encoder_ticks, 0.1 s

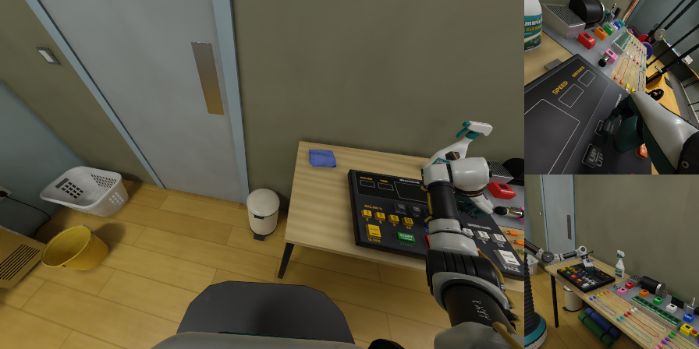R joints 34 39 57 -5 -89 79, 437 -661 88, 0 0 -100, -18 -98 0, 12, tips 16 27 124, 16 63 125, 7 45 63, -10 42 56, -22 41 51. Torso joints 399. Base. Camera 76 -2 649, 66 4 -75, 5 -100 0
2434,2488,2702,1993,1032,2943,12,16,27,124,16,63,125,7,45,63,-10,42,56,-22,41,51,399,0,0,2048

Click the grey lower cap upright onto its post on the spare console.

2428,2492,2710,1998,1028,2943,0,17,38,121,16,53,122,7,45,63,-10,42,57,-21,41,51,399,0,0,2048
